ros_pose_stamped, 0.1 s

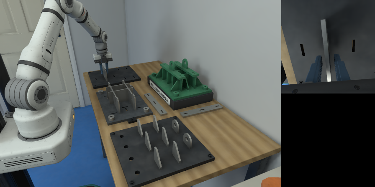R 348 508 46, 0 0 -100, 99 14 0, 23. Base. Camera 337 -709 527, 17 86 -48, 98 -22 -3
pose: {position: {x: 0.3484, y: 0.5082, z: 0.0464}, orientation: {x: -0.657, y: -0.754, z: 0.000, w: 0.002}}
gripper: {position: 0.0229}
base: {forward: 0.0000, left: 0.0000, turn_left: 0.000}

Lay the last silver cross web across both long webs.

pose: {position: {x: 0.3485, y: 0.5083, z: 0.0461}, orientation: {x: -0.657, y: -0.754, z: -0.003, w: -0.001}}
gripper: {position: 0.0000}
